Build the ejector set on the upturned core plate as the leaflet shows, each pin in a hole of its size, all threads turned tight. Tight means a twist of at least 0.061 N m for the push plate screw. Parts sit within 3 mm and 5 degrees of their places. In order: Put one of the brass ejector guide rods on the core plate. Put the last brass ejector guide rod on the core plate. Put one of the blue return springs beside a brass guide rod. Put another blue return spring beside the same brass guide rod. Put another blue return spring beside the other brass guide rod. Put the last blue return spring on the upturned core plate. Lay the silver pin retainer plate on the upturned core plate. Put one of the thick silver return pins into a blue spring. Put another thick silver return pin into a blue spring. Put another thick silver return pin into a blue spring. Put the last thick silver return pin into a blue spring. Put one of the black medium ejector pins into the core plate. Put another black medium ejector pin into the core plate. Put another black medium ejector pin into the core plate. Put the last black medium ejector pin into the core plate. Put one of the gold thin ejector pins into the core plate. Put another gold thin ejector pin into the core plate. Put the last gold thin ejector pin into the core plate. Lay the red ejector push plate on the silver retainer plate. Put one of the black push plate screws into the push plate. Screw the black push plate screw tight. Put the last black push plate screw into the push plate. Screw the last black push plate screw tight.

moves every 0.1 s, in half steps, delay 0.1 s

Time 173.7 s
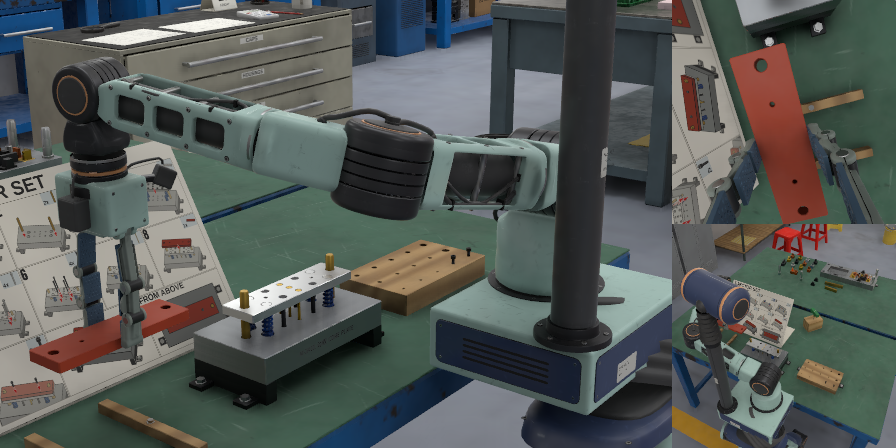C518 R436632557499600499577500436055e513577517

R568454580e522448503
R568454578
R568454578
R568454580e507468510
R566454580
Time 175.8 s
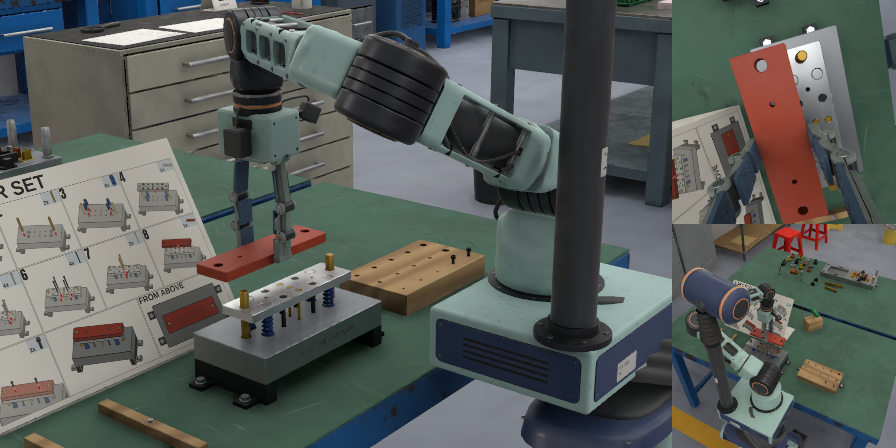C518 R475628602500600500577500436055e514560524

R517492487
R527494479
R533494474
R531496474
R525498479
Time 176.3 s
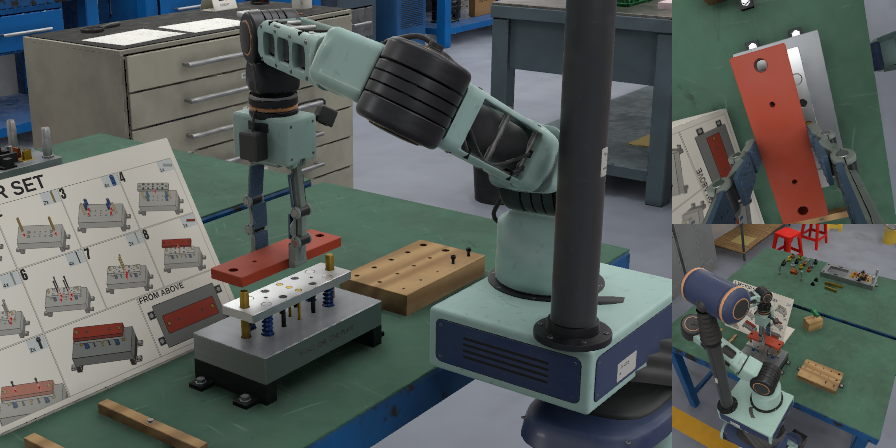C518 R481628597500600500577501436055e521560518

R515504489
R506506496
R500506500
R500502500
R500498500
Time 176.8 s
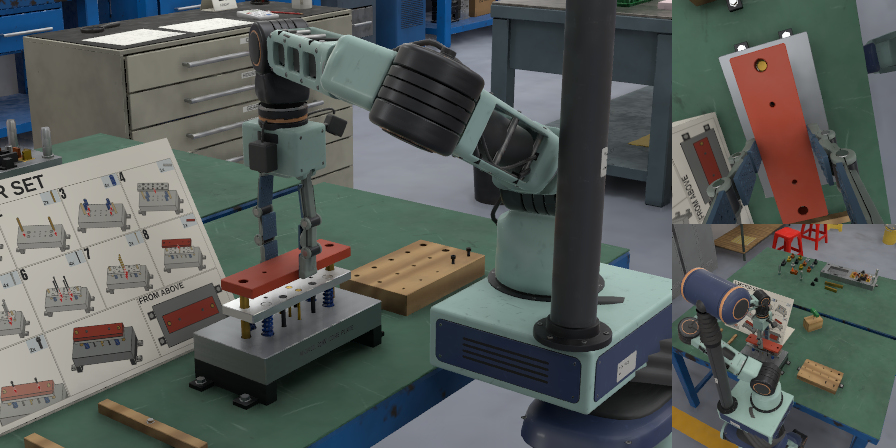C518 R483631595500600500577500436055e522562517

hold
hold
hold
R502500500e496508498
R502506500e496510498
R500510500
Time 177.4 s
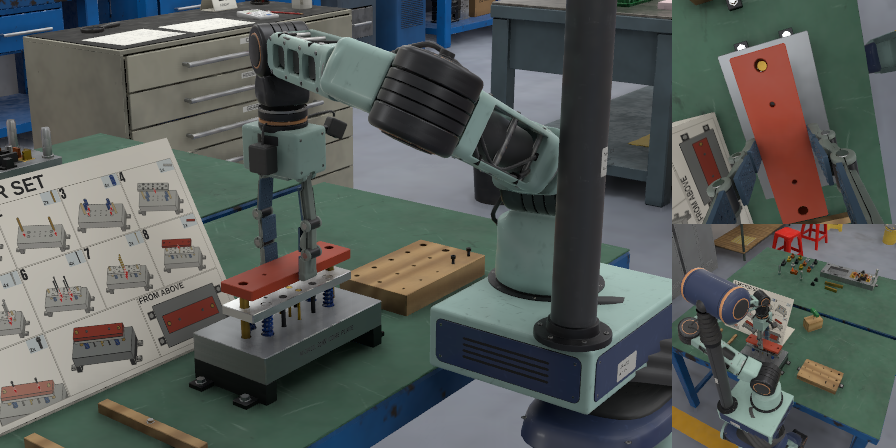C518 R483632595500600500577500436055e522563516

R500510500
R502508500
R502504500
hold
R500494500
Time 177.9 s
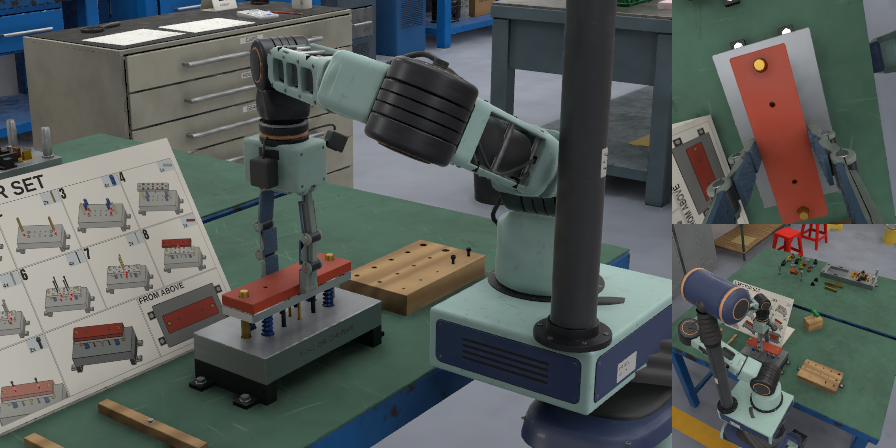C518 R483636596500600500577500436055e521564516

hold
hold
R500500500500500500512
hold
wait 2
R502494500
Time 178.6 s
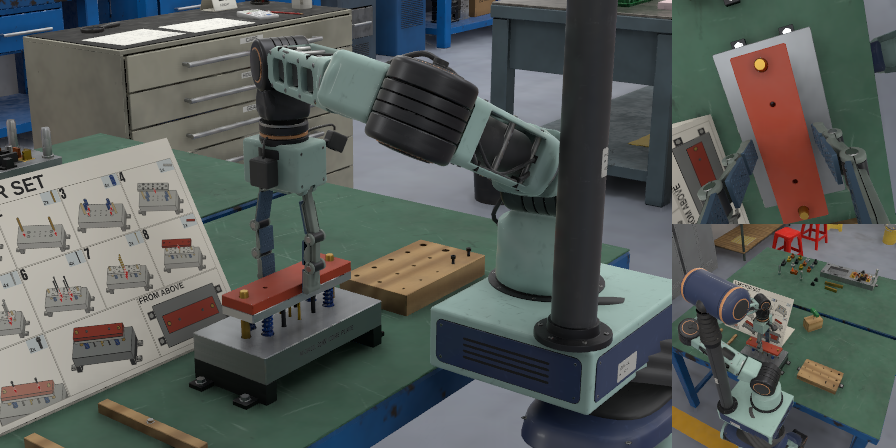C518 R483636596500600500577500436068e521564516

R502482500
R506464506500496500500
R517446519500490500500
R534452538500482500500
R553480559500472500500e492456536
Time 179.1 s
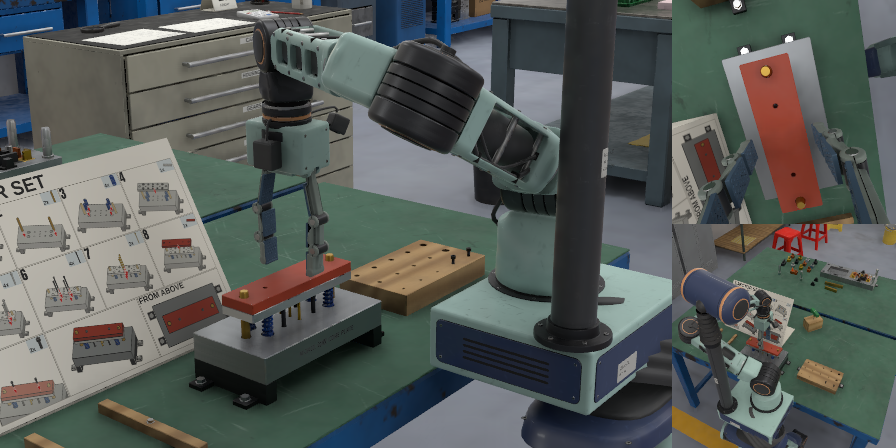C518 R486627598500600500580500441068e523557519

R564504573500466500460e484454545
R564516573500464498460
R566520574500464498460
R566522574500464498460
R566522576502462498469
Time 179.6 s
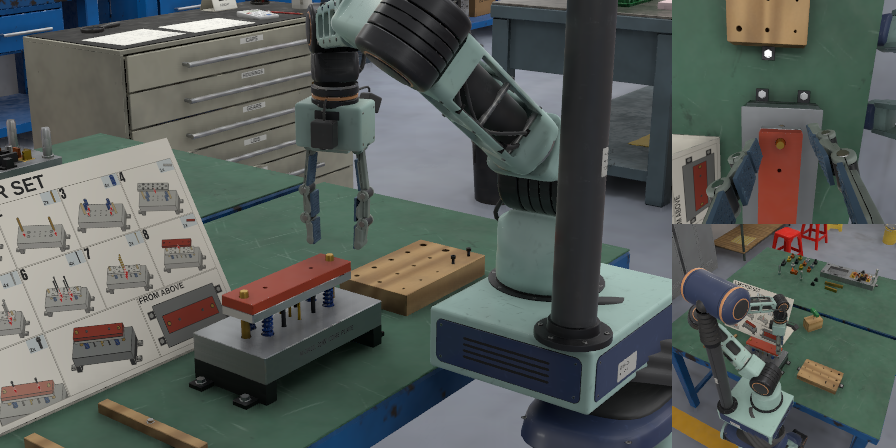C518 R503629618499600499595500469043e519542536

R566522576502462498500
R566522574502464498500
R566520576502464500500e501452594
R566520576502464500500
R568522576502464498500
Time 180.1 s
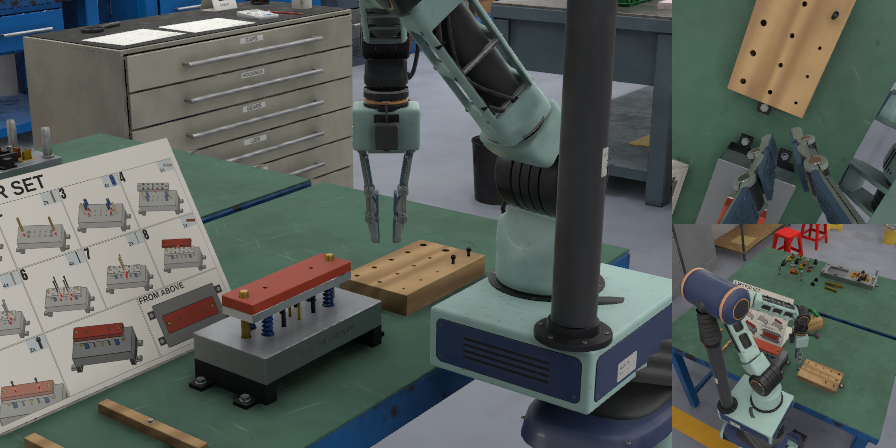C518 R521635638499600499600501504019e519527562

R568522576502462498500
R566522576502462498500
R564524573502464498500e527480602
R562530571502466500500e519494601
R549540559502474500500
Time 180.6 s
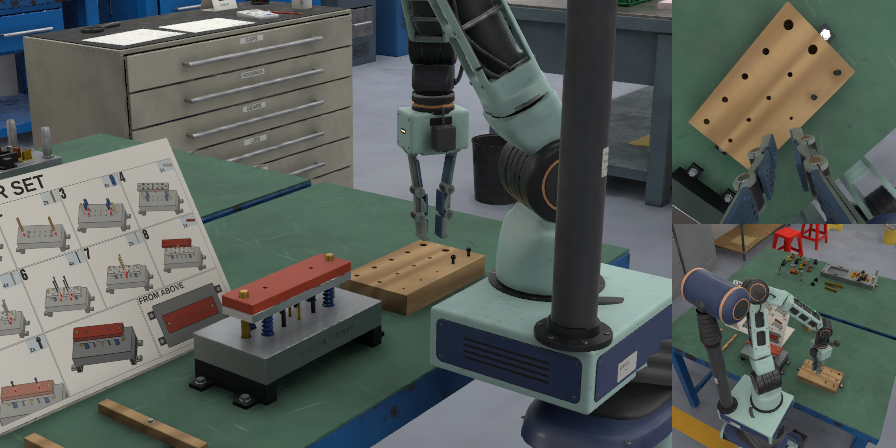C518 R539641658500600499593501538019e527520592

R532552540502482498500
R515552519502490498500
R506542506
R502524502
R500510500
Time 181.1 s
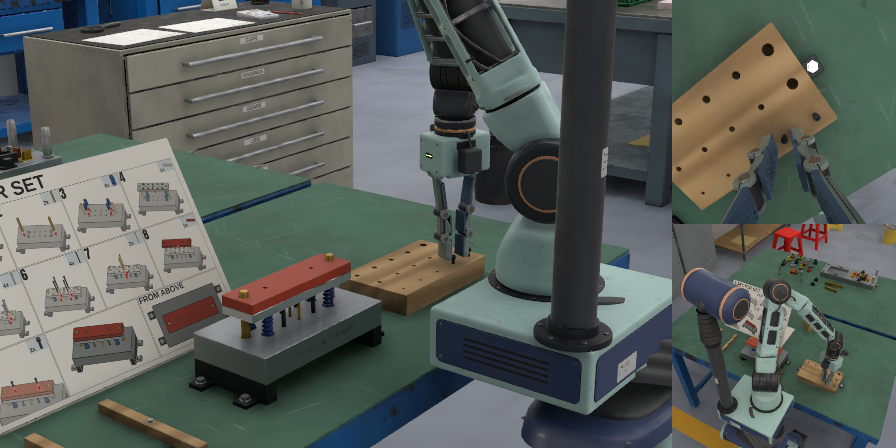C518 R546653666500600500587500548019e525523606

hold
hold
hold
R500498500
R500496502500500500481
hold
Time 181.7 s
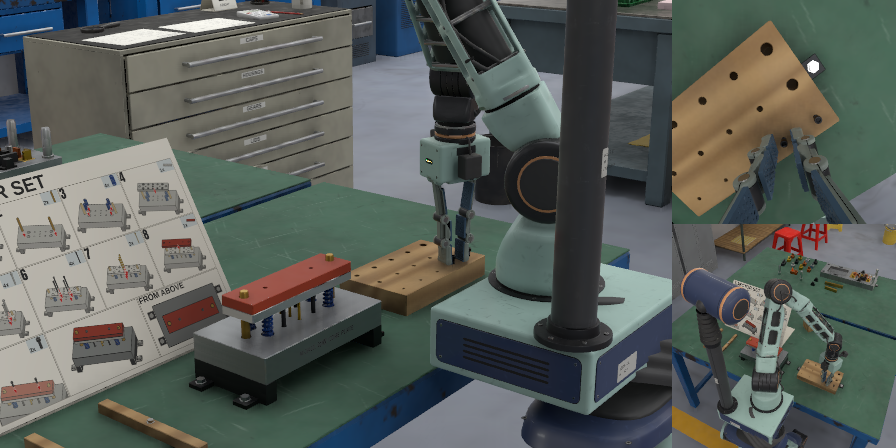C518 R545654666500600500588500548019e525523606

hold
hold
hold
hold
hold
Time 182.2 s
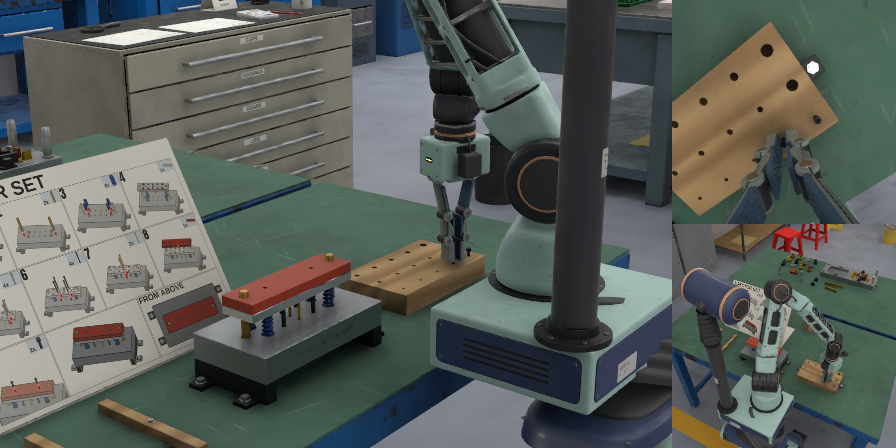C518 R545654666500600500588500548007e525523606

Re484508497
Re468516494
Re466518494
R500490498
R498476496
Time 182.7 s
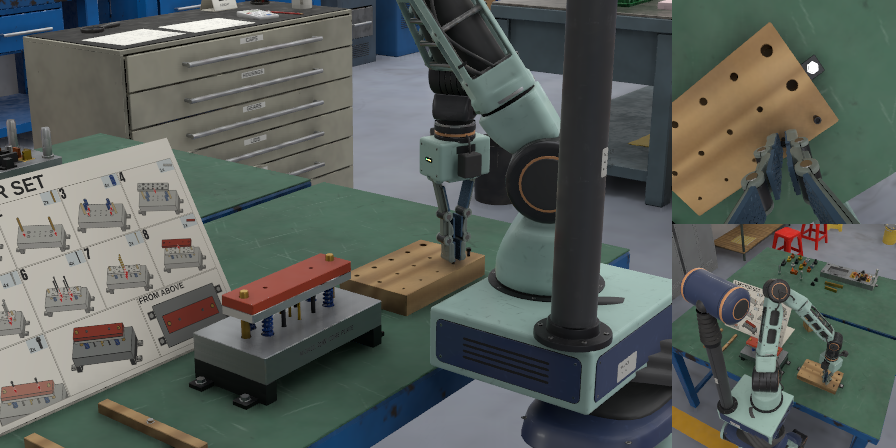C518 R545653666500600500588500548007e520526604

R487460483500498500500
R470448466500494500500
R453452447500492500500
R439464433498490500500
R432468424498490500500e511496396
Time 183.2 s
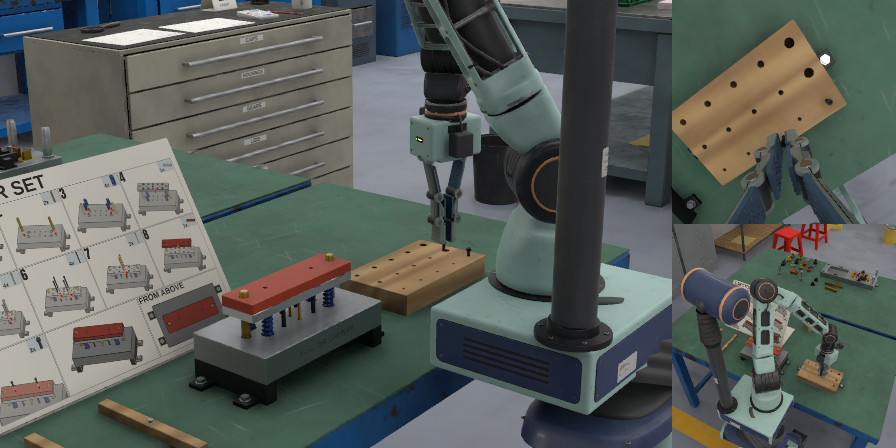C518 R538642657500600501585500552007e526520584

R432468424500490500500e504508394
R432470422498490500500e503516396
R434470424498490500500e507522402
R434470424498490500500e511526406
R434470424498490502500e517526413
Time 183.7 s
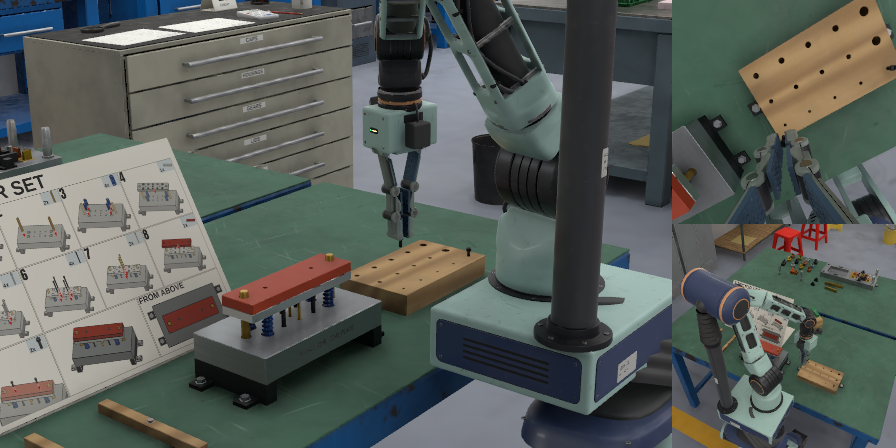C518 R520634636501600501580499560007e527525555

R432470424498490502500
R432468424498490502500
R432470422498488500500
R432470422498488500500
R432470424498490500500
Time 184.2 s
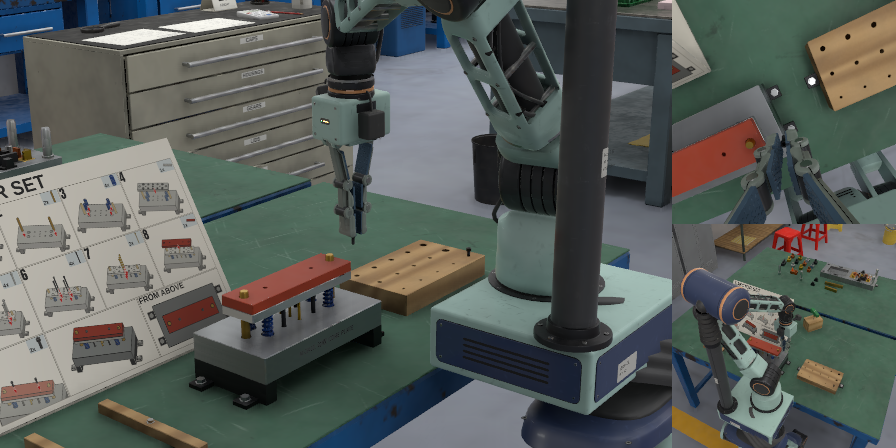C518 R502625616500600501573499568007e534533535

R432470424498490502500
R432470422498490502500
R432470424498490502500e504528466
R436478429498490500500e482550457
R443492437498490500500e478552463
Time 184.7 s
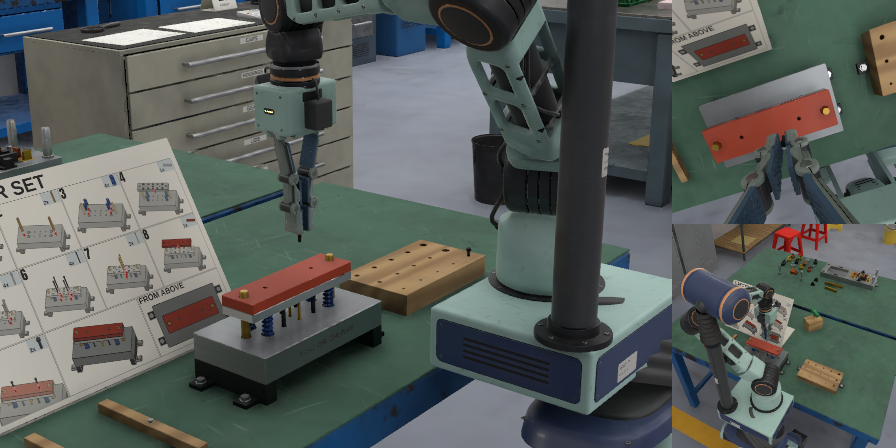C518 R483617595500600501567500574007e536541524

R460514456e485532479
R477532475498496502500e491516489
R487536489e498500500
R496532496e502494504
R500518498
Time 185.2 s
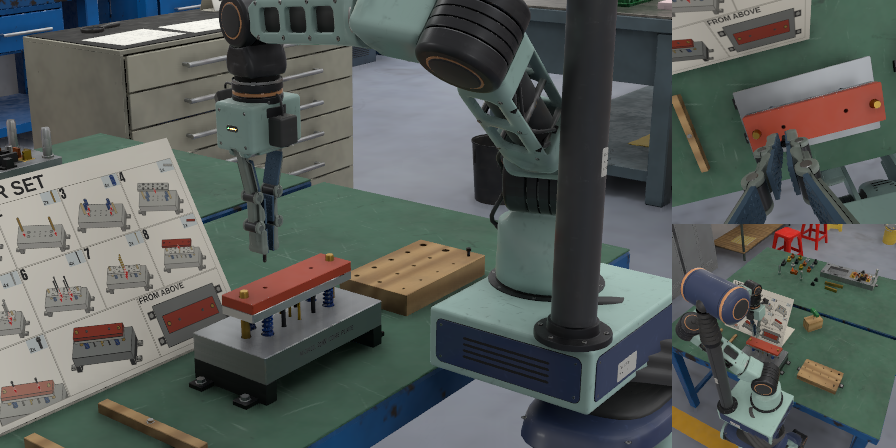C518 R476622586500600500563500577007e534545521

R500506500
hold
hold
R500510502
R502520502
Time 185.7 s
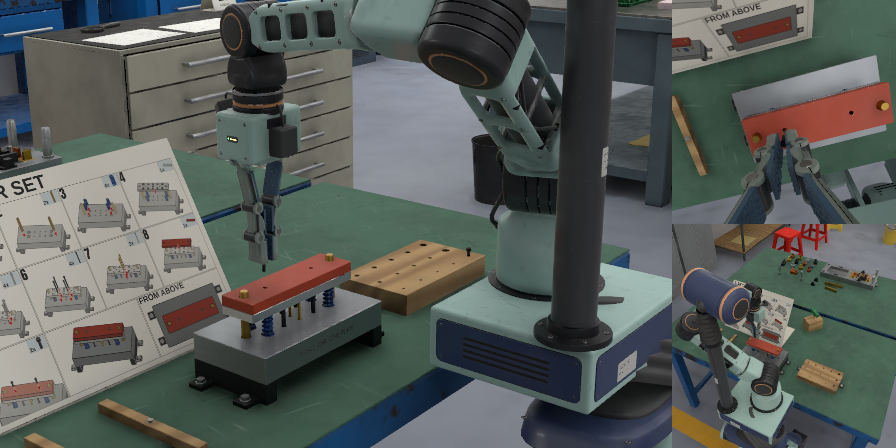C518 R476625586500600500563500577007e534546521

R502524502
R500520500
R500518500
R500516500
R500510500
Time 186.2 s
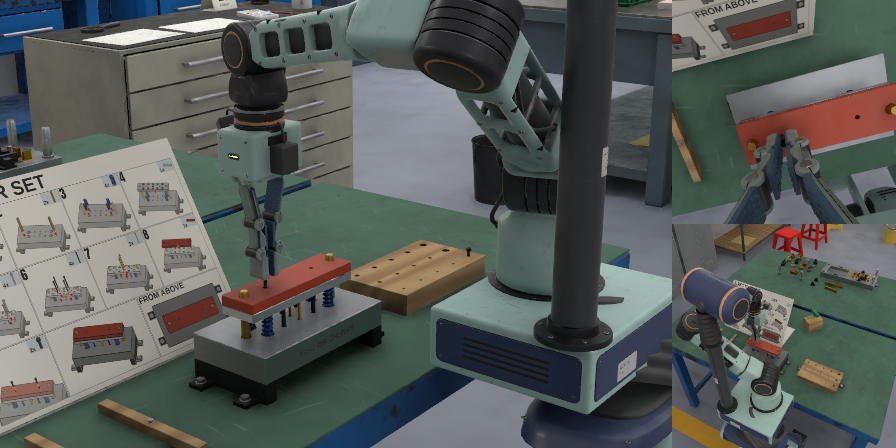C518 R476630587500600500563500577007e533547521

hold
hold
hold
R500506500
R500512502
R498512502
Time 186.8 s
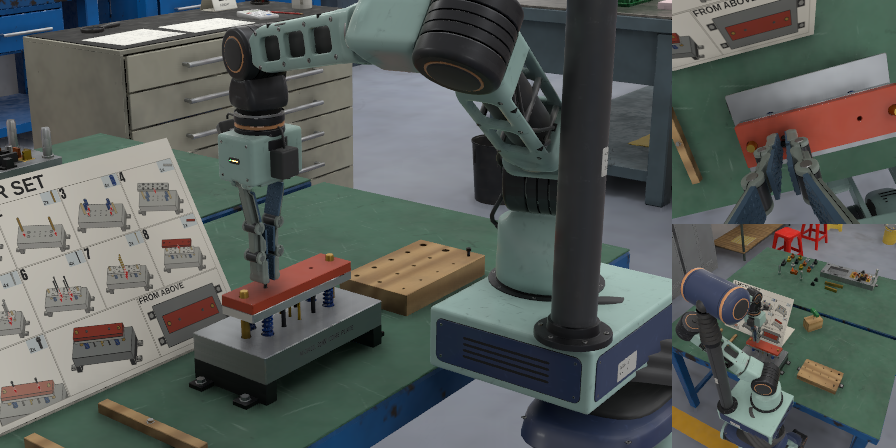C518 R476631587500600500563500577007e532547521

R498508500500508500508
R500504500500546500500e487530485
R500500500500588500500
R500500500500608500500e477558473
R500500500502608500500
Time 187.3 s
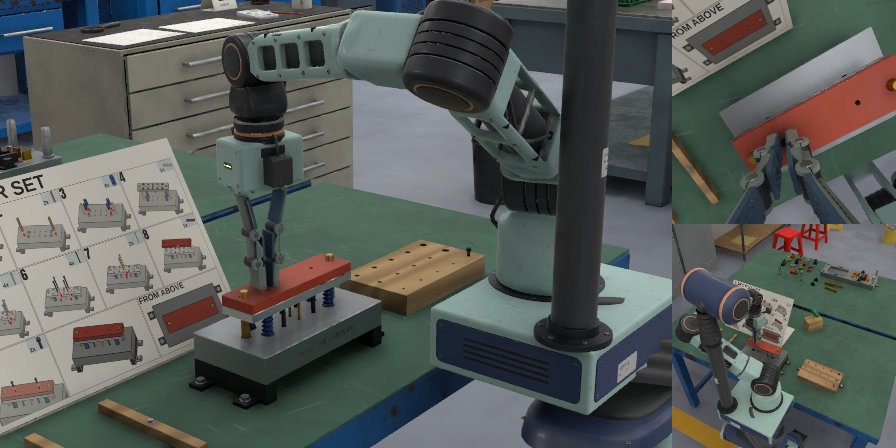C518 R476633587500600500591500542007e528556517

R500500500502610500500
R500500500500610502500e479554483
R500500500500608502500
R500500500500608500500
R498500500500610500500e478550493
